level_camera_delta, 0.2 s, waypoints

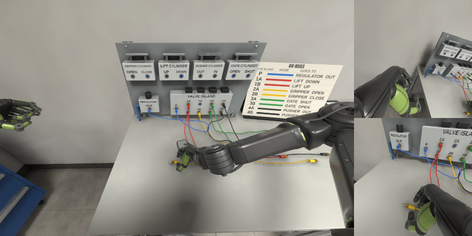R 1 469 277, -52 85 -7, 4 11 99, 15, tips 17 25 107, 17 68 108, 7 43 74, -10 40 66, -22 39 60. L -436 257 295, 78 61 16, 19 1 -98, 15, tips 17 -25 106, 17 -68 108, 7 -43 74, -10 -40 66, -21 -39 60. Base. Camera 1345, 0 65 76, 100 0 0

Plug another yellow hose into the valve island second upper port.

R499504504501500500501t500500500i500500500m500500500r500500500l500500500 L500500500t500500500i500499500m500500499r500500500l500500500 B500500500
